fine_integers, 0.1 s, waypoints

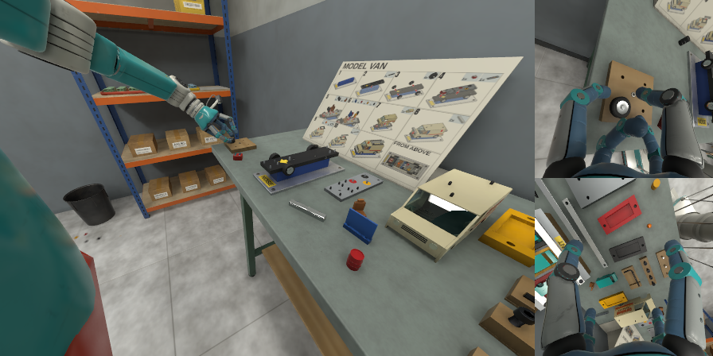R 354 -276 253, 0 0 -100, 0 100 0, 126, tips 0 -73 123, 72 0 123, 0 72 123, -72 0 123. L 520 577 33, 49 -52 -70, 48 -51 71, 0, tips 0 30 123, 32 0 124, 0 17 79, -30 0 123. Base. Head 42 32. Camera 144 59 249, 63 56 -53, 66 -75 0
35378,-27590,25315,-9,31403,-38,12610,0,-7256,12321,7238,0,12328,0,7238,12328,-7240,0,12327,52042,57655,3345,22108,8774,3704,0,0,3010,12308,3169,0,12354,0,1737,7917,-3012,0,12312,0,0,0,7248,5572

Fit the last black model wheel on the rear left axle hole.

35412,-27590,25336,-12,31425,4,12610,0,-7253,12323,7235,0,12329,0,7235,12329,-7235,0,12329,52025,57696,2907,22161,8781,3748,0,0,3008,12306,3171,0,12376,0,1752,7936,-3003,0,12317,-1,0,2,7244,5574
